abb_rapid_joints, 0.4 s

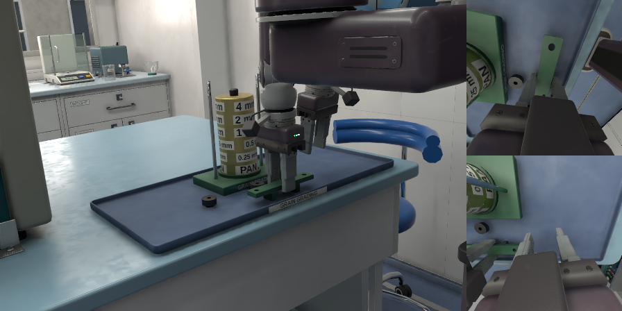R joints -6 19 80 69 18 2 -22, 388 -154 73, 16 3 -99, 17 -99 0, 48. L joints -35 48 45 81 -3 5 -51, 336 -5 32, 1 0 -100, -100 0 -1, 33. Torso joints 857. Base. Camera -346 617 351, 77 -57 -27, -61 -79 -6
T_ROB_R: MoveAbsJ [-5.8,18.5,80.5,69.1,17.7,2.3,-21.7], vmax, fine, tool0;
T_ROB_R: g_MoveTo 47.5;
T_ROB_L: MoveAbsJ [-35.3,48.1,45.3,81.3,-3.5,4.8,-51.4], vmax, fine, tool0;
T_ROB_L: g_MoveTo 32.7;
Set_torso [856.9];
Set_base [0.0,0.0,0.0];

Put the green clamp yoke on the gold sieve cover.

T_ROB_R: MoveAbsJ [-5.8,18.9,81.0,68.3,17.8,2.2,-21.8], vmax, fine, tool0;
T_ROB_L: MoveAbsJ [-35.5,44.7,47.0,82.0,-3.7,5.7,-51.1], vmax, fine, tool0;
T_ROB_L: g_MoveTo 17.1;
Set_torso [860.0];
Set_base [0.1,-0.1,0.0];
